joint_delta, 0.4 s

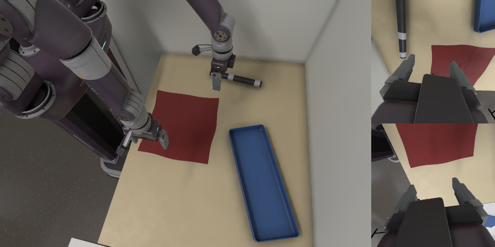R joints 0 31 23 116 1 10 -91, 373 -190 183, -1 0 -100, 100 0 -1, 94. L joints -7 58 13 70 1 38 -1, 551 129 152, 0 -2 -100, -12 -99 2, 90. Torso joints 842. Base. Camera 616 -419 826, -20 43 -88, 97 23 -11

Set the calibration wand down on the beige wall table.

R499501500499499501502500 L526539493464500504471500 B500500500
